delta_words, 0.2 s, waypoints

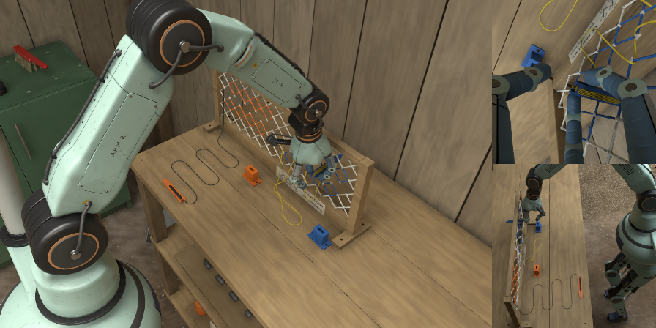R 154 758 784, 16 98 15, 71 -22 67, 36, tips 0 -36 147, 18 10 148, -18 10 147. Base. Camera 1742, -1 68 74, 100 1 0

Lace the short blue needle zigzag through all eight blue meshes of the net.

R right 0 close 18t500500500i494497499m505497500 B500500500
